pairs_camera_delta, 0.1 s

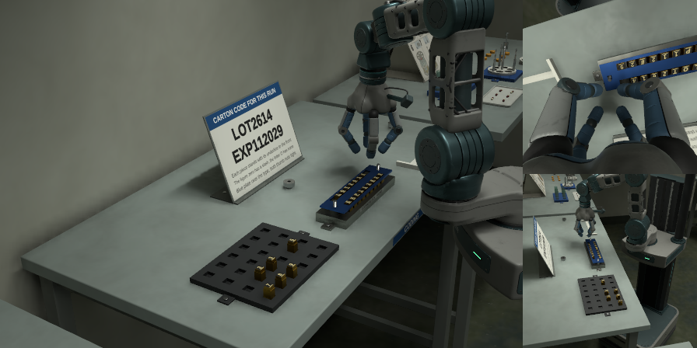R 252 -64 1589, 2 91 42, -100 0 4, 40, tips 0 -30 156, 30 0 156, 0 30 156, -30 0 156. Base. Camera 1604, -3 -91 -42

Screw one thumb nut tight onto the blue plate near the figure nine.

position x=+19 y=-22 z=+47 rotation rx=+0.4 ry=+5.3 rz=+2.7 grip=-17 thumb thumb_x=+0 thumb_y=+11 thumb_z=-4 index index_x=-16 index_y=+0 index_z=-6 middle middle_x=+0 middle_y=-16 middle_z=-6 ring ring_x=+16 ring_y=+0 ring_z=-6 | base forward=+0 left=+0 turn_left=+0.0
